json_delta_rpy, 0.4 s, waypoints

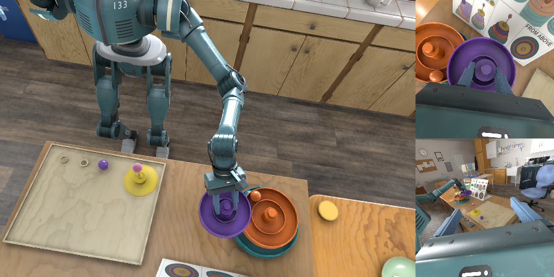R 269 -307 1204, 69 72 -7, 72 -69 9, 110. L 627 482 980, 53 20 -82, 37 -93 0, 43. Base. Camera 881 375 1790, -51 2 -86, -13 99 10

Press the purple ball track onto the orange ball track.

{"left": {"position": {"x": -18.1, "y": 120.4, "z": 0.4}, "rotation": {"roll": 0.4, "pitch": 0.0, "yaw": 11.6}, "grip": 0.30}}
